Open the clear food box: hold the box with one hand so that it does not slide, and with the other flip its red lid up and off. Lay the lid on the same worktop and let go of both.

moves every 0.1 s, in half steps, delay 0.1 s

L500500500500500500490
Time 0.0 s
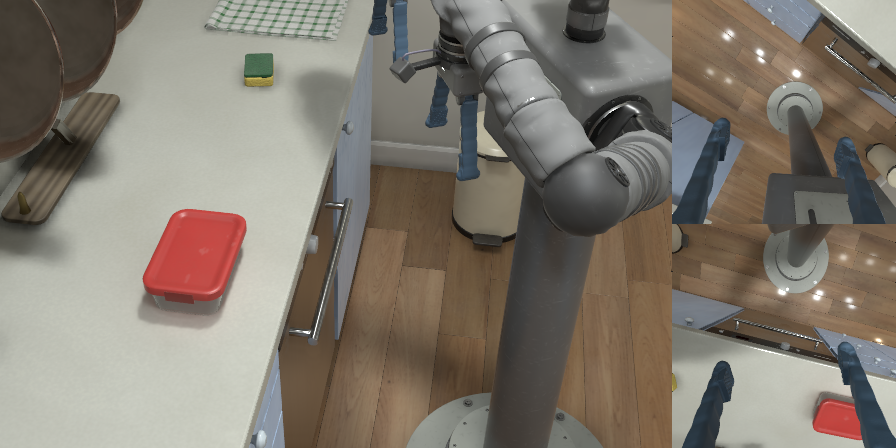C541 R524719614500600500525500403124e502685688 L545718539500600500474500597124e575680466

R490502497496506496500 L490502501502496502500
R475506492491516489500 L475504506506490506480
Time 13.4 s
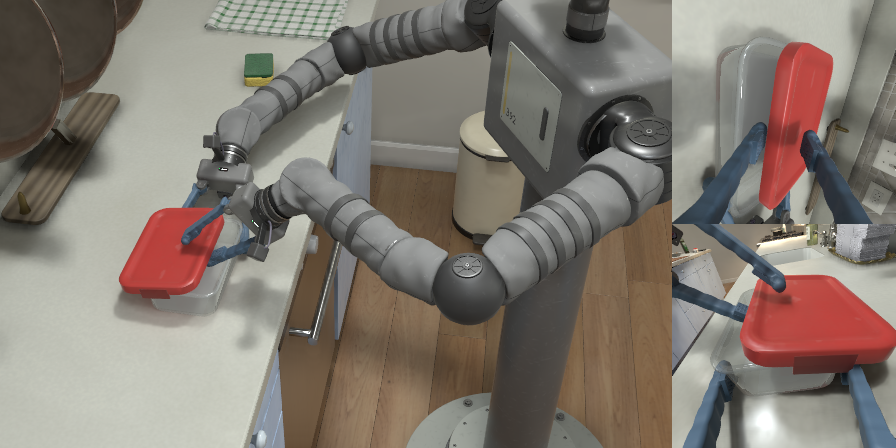C541 R442791567483534407402499518121e507763690 L441779552425564515437423513042e546733480

L500500500500500500460
hold
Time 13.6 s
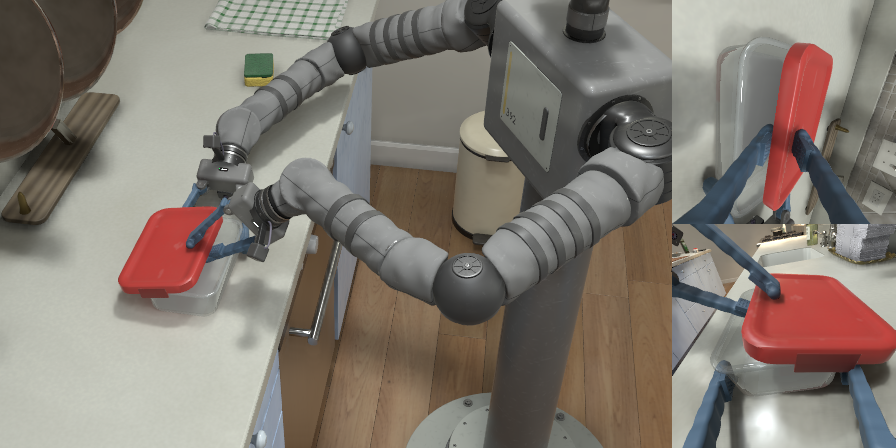C541 R442791567483534407402499518121e507763690 L440778552425564515437423513018e546733480

hold
L502510498
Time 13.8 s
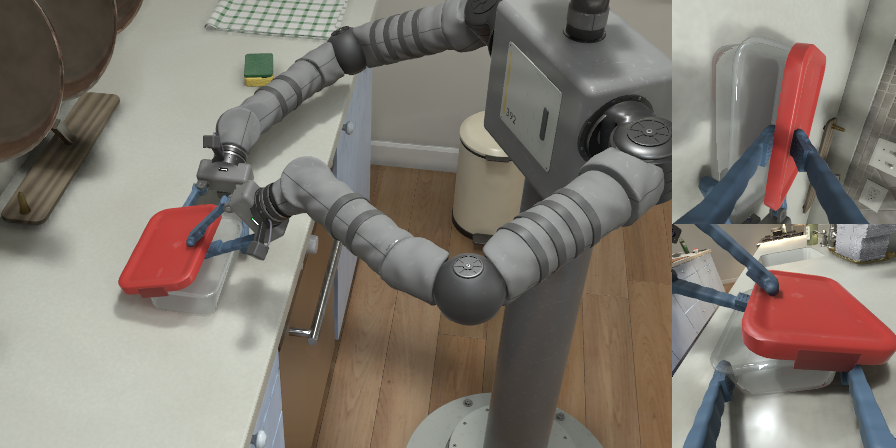C541 R442791567483534407402499518121e507763690 L440777552424563516438422512015e546733480

L500500498498500496500
L494486498
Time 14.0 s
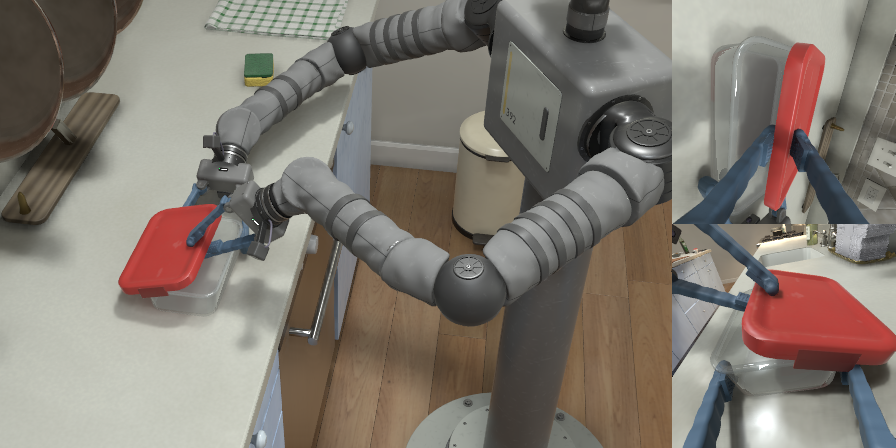C541 R442791567483534407402499518121e507763690 L440777552423562516439422512014e546734480

L480466495
L465454491
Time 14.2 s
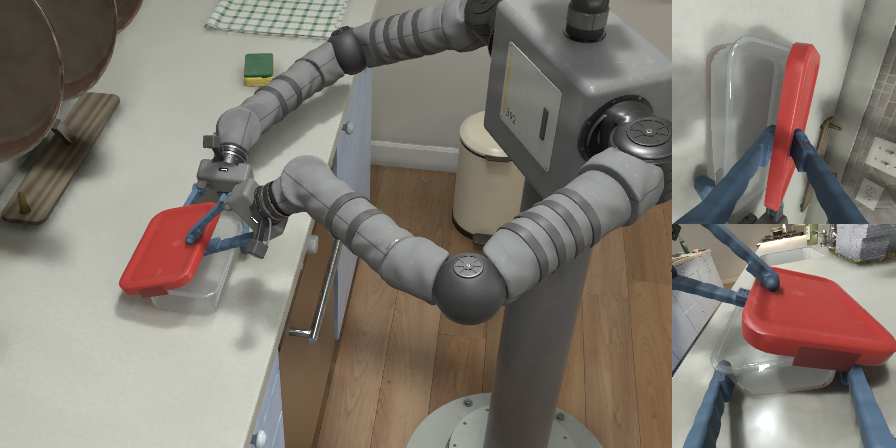C541 R442791567483533407402499518121e507763690 L439775552423562516439421512012e546733480

L453446490
L449442490
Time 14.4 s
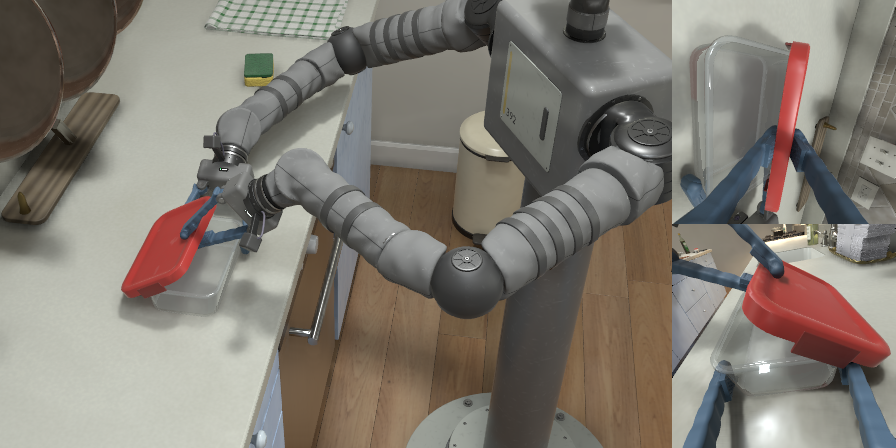C541 R442791567483533407402499518121e507763690 L437771551423562516439422512007e545731481

L456442493
L470448494
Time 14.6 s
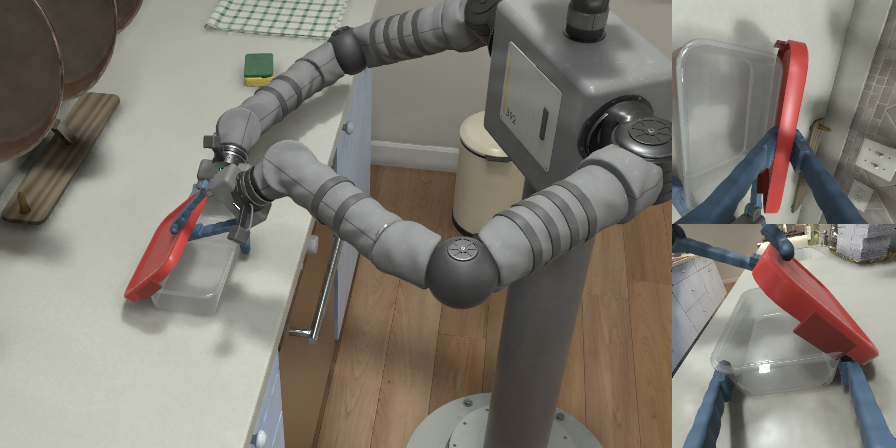C541 R442791567483534407402499518121e507763690 L433767550424563515438423512003e543728483

L484462497
L492478499
